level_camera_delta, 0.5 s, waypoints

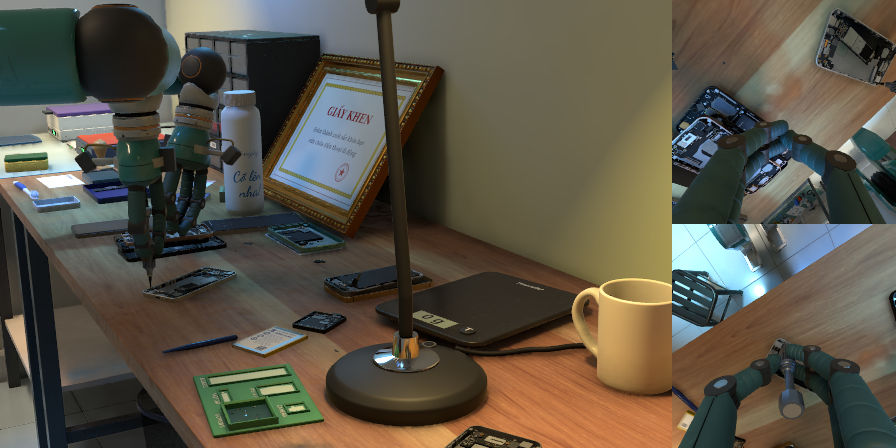R -258 326 1181, 1 100 0, 1 0 100, 4, tips 0 -11 145, 12 10 146, -12 11 146. L -250 339 1356, -20 95 -24, -34 -29 -89, 0, tips 0 5 145, 12 -3 147, -12 -5 146. Base. Camera 391, -1 25 97, 100 2 0

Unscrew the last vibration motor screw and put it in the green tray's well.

R502502500500393501496t500521489i500485493m500482492 L500500500t500498500i500502499m500501499 B500500500
